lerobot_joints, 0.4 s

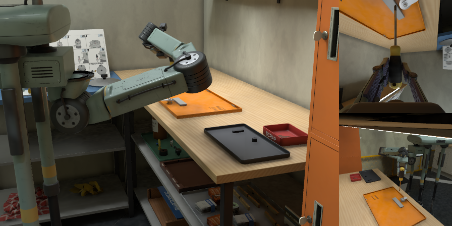R joints 10 105 -71 117 -119 56 56, 561 517 225, 37 83 -41, -92 39 -3, 32. Torso joints 490. Base. Camera 407 -1175 482, 8 95 -29, 100 -9 -2
{"j1.pos": 10.1, "j2.pos": 105.2, "j3.pos": -70.6, "j4.pos": 117.4, "j5.pos": -119.1, "j6.pos": 55.9, "j7.pos": 56.2, "grip.pos": 27, "t1.pos": 490.2, "forward.pos": 0.0, "left.pos": 0.0, "turn_left.pos": 0.0}

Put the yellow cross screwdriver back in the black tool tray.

{"j1.pos": 19.5, "j2.pos": 108.4, "j3.pos": -64.3, "j4.pos": 107.0, "j5.pos": -82.7, "j6.pos": 68.3, "j7.pos": 17.2, "grip.pos": 1, "t1.pos": 490.6, "forward.pos": 0.0, "left.pos": 0.0, "turn_left.pos": 0.0}
